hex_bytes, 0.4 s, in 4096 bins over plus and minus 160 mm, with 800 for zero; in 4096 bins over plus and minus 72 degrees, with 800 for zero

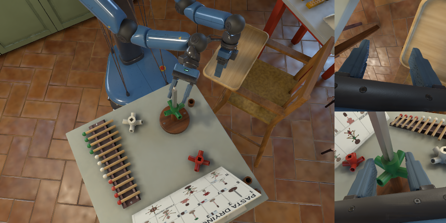R 13 893 419, -36 37 -86, -92 1 39, 48. L 213 1006 610, -12 94 -33, 46 34 82, 66. Base. Camera 1859, -3 93 38, 100 3 0

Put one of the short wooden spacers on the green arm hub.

7B7AB272281A77D88E7D087763488187F8D066C4C4800800800
